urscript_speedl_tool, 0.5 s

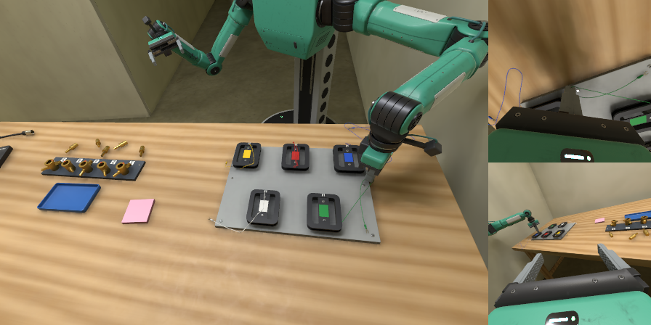R -363 401 982, 35 16 -92, -93 15 -33, 110. L 266 551 412, 0 100 0, -66 0 -75, 0. Camera 586, -10 74 67, 99 13 0

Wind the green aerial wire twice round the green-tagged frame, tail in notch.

speedl(in_tool([0.000, 0.000, 0.000, 0.00, 0.00, 0.00]), a=5) # right
rq_move(0) # right
speedl(in_tool([0.000, -0.023, 0.002, 0.00, 0.00, 0.00]), a=5) # left
rq_move(255) # left
